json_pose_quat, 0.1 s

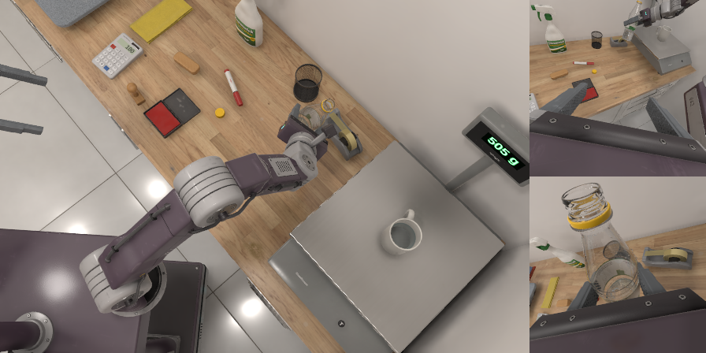R 497 -553 239, 77 -11 -62, -41 -83 -36, 60. L 419 51 382, 11 -79 -61, -99 -15 2, 110. Camera 4 -474 1246, 31 2 -95, 6 -100 0
{"right": {"position": [0.497, -0.553, 0.239], "rotation": [0.073, -0.857, 0.278, -0.428], "gripper": 0.060}, "left": {"position": [0.419, 0.051, 0.382], "rotation": [0.295, 0.681, -0.582, 0.332], "gripper": 0.110}}

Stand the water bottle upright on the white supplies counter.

{"right": {"position": [0.513, -0.533, 0.240], "rotation": [0.055, -0.874, 0.203, -0.437], "gripper": 0.051}, "left": {"position": [0.418, 0.051, 0.382]}}
